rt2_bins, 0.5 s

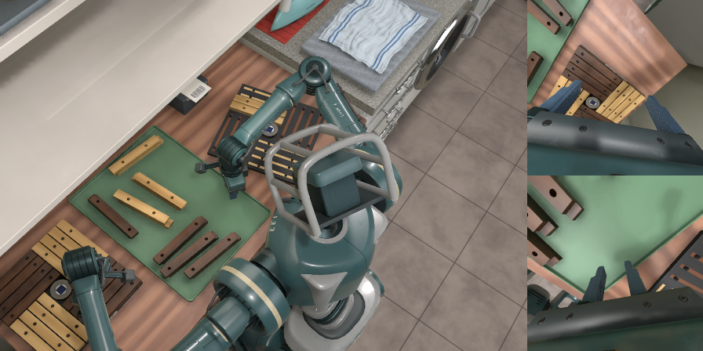R 360 -48 916, 1 -1 -100, 89 -45 1, 33. L 321 432 1058, 0 0 -100, -53 85 0, 110. Base. Camera -206 563 2399, 31 -41 -86, -73 -68 6

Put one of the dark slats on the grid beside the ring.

0 84 210 128 128 129 177 179 128 128 128 128 128 128 0 128 128 128
